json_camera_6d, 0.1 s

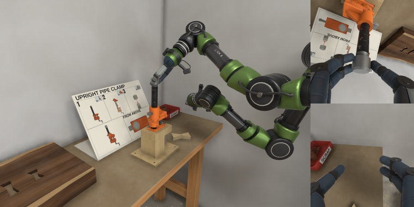R 235 16 1068, 34 25 91, 91 16 -38, 66, tips 0 -42 146, 12 41 147, -12 41 147. L 0 -93 819, -58 67 46, -34 31 -89, 27, tips 0 22 145, 12 -23 146, -12 -22 146. Base. Camera 528, 1 -94 -33
{"right": {"position": [0.235, 0.016, 1.068], "rotation": [0.238, -0.956, 0.174, 0.910, 0.157, -0.383], "gripper": 0.066, "thumb": [0.000, -0.042, 0.146], "index": [0.012, 0.041, 0.147], "middle": [-0.012, 0.041, 0.147]}, "left": {"position": [0.000, -0.093, 0.819], "rotation": [0.737, 0.674, -0.048, -0.343, 0.312, -0.886], "gripper": 0.027, "thumb": [0.000, 0.022, 0.145], "index": [0.012, -0.023, 0.146], "middle": [-0.012, -0.022, 0.146]}, "base": [0.000, 0.000, 0.000]}

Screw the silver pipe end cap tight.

{"right": {"position": [0.235, 0.016, 1.068], "rotation": [0.238, -0.956, 0.174, 0.910, 0.157, -0.383], "gripper": 0.066, "thumb": [0.000, -0.042, 0.146], "index": [0.012, 0.042, 0.147], "middle": [-0.012, 0.042, 0.147]}, "left": {"position": [-0.002, -0.092, 0.817], "rotation": [0.548, 0.770, -0.328, -0.716, 0.228, -0.660], "gripper": 0.012, "thumb": [0.000, 0.008, 0.140], "index": [0.012, -0.010, 0.142], "middle": [-0.012, -0.011, 0.143]}, "base": [0.000, 0.000, 0.000]}
